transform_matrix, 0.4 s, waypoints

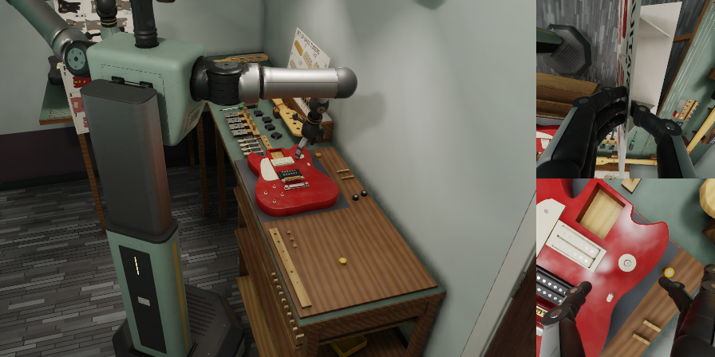R 528 -377 107, 13 19 -97, 96 -26 8, 98, tips 0 -60 146, 23 102 129, 0 56 147, -23 102 129. L 434 413 401, 6 5 -100, 72 69 8, 0, tips 0 9 144, 23 -7 146, 0 -6 146, -23 -6 145. Base. Camera -1059 -747 1122, 77 26 -59, 33 -94 2
right matrix: 0.241 0.962 0.130 0.528 0.947 -0.262 0.187 -0.377 0.214 0.078 -0.974 0.107; gripper: 0.098; thumb: 0.000 -0.060 0.146; index: 0.023 0.102 0.129; middle: 0.000 0.056 0.147; ring: -0.023 0.102 0.129
left matrix: -0.697 0.715 0.055 0.434 0.717 0.695 0.051 0.413 -0.002 0.075 -0.997 0.401; gripper: 0.000; thumb: 0.000 0.009 0.144; index: 0.023 -0.007 0.146; middle: 0.000 -0.006 0.146; ring: -0.023 -0.006 0.145
base: 0.000 0.000 0.000

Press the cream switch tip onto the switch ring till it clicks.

right matrix: 0.390 0.885 0.256 0.514 0.796 -0.463 0.390 -0.386 0.463 0.052 -0.885 0.102; gripper: 0.070; thumb: 0.000 -0.049 0.145; index: 0.023 0.103 0.129; middle: 0.000 0.038 0.138; ring: -0.023 0.103 0.129
left matrix: -0.697 0.715 0.057 0.433 0.717 0.695 0.053 0.413 -0.001 0.077 -0.997 0.402; thumb: 0.000 -0.013 0.131; index: 0.023 0.007 0.139; middle: 0.000 0.007 0.139; ring: -0.023 0.009 0.138
